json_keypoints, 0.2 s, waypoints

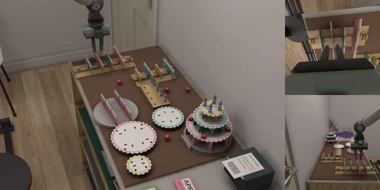R 627 -5 115, 0 0 -100, 100 0 0, 23. Base. Camera 274 -1447 1004, 29 73 -62, 93 -36 1
{"arm": {"points": [626.9, -5.1, 235.4, 605.3, -5.1, 115.4, 648.0, -5.0, 115.4]}, "base": [0.0, 0.0, 0.000]}

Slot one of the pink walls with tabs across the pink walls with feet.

{"arm": {"points": [626.7, -5.2, 228.9, 605.1, -5.1, 109.0, 647.8, -5.1, 108.9]}}
